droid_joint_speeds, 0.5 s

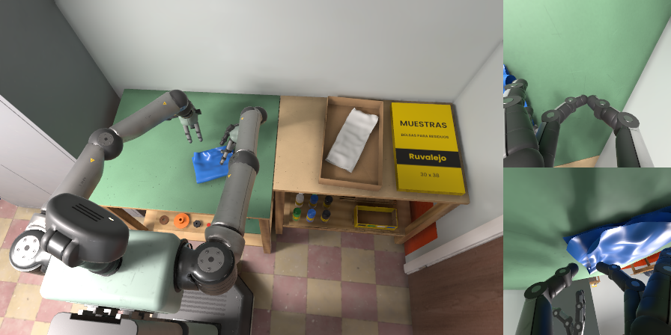R joints 78 9 -131 22 -36 78 -53, 655 -121 841, -25 67 -70, -97 -22 15, 26, tips 0 -23 145, 23 103 129, 0 21 146, -23 103 129. L joints 91 -9 -117 38 -64 3 -26, 743 15 906, 34 8 -94, 91 21 34, 0, tips 0 9 144, 23 -90 138, 0 -6 146, -23 -90 138. Torso joints 752. Base. Camera -48 -402 2150, 42 10 -90, 10 -99 -6

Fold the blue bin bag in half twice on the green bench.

[0.29, 0.51, 0.59, 0.90, -0.58, -0.83, -0.40, 0.73, 0.000, -0.007, 0.000, 0.000, 0.000, 0.000, 0.000, 0.007, 0.000, 0.000, 0.000, 0.000, 0.00, 0.00, 0.00, 0.01, 0.00, 0.00, 0.00, 1.00, 0.000, 0.000, 0.000, 0.000, 0.000, 0.000, 0.000, 0.000, 0.000, 0.000, 0.000, 0.000, 0.000, 0.000, 0.000, 0.000]
